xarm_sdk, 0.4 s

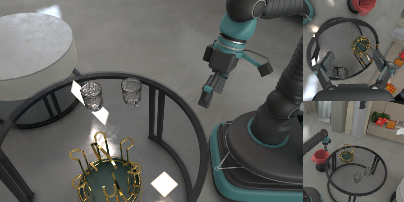R 425 265 357, 19 31 -93, 47 81 36, 96. Camera 562 736 855, 1 -68 -74, -100 -3 1
arm.set_servo_cartesian([425.0, 265.3, 356.7, 158.8, 0.7, 149.7])
arm.set_gripper_position(850)

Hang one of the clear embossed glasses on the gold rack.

arm.set_servo_cartesian([498.4, 259.1, 297.2, 140.9, -10.6, 122.6])
